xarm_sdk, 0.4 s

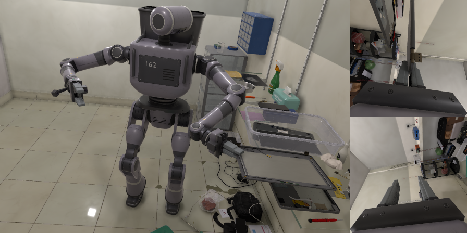R 523 -254 170, 79 61 4, 2 4 -100, 50. L 654 415 103, 62 79 3, 2 -6 100, 10. Camera 1502 262 645, -89 -10 -45, -16 98 9
right.set_servo_cartesian([522.6, -254.4, 169.6, -87.7, 1.2, -52.1])
right.set_gripper_position(452)
left.set_servo_cartesian([654.2, 414.9, 103.2, 88.0, -3.2, 142.1])
left.set_gripper_position(90)

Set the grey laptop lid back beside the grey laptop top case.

right.set_servo_cartesian([522.5, -254.6, 169.5, -87.7, 1.2, -52.1])
left.set_servo_cartesian([634.1, 475.4, 61.6, 88.6, -3.1, 155.5])
left.set_gripper_position(0)
